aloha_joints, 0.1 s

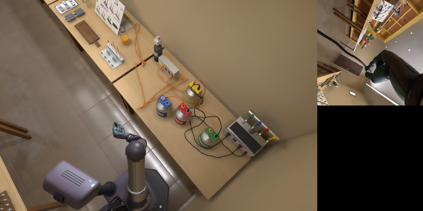R joints -47 40 3 125 -65 -77 -74, 208 473 1011, 26 96 -9, -97 26 -1, 3, tips 14 34 124, 16 59 126, 7 45 63, -10 43 56, -22 42 51. Torso joints 698. Base. Camera 221 -16 2332, 22 29 -93, 78 -63 -1
[-0.824, 0.695, 0.057, 2.173, -1.130, -1.343, -1.293, 0.03, 0.014, 0.034, 0.124, 0.016, 0.059, 0.126, 0.007, 0.045, 0.063, -0.010, 0.043, 0.056, -0.022, 0.042, 0.051, 0.698, 0.000, 0.000, 0.000]

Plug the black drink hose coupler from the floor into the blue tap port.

[-0.822, 0.687, 0.057, 2.175, -1.132, -1.342, -1.287, 0.00, 0.018, 0.057, 0.115, 0.020, 0.036, 0.116, 0.007, 0.045, 0.063, -0.010, 0.043, 0.056, -0.022, 0.042, 0.051, 0.722, 0.000, 0.000, 0.000]
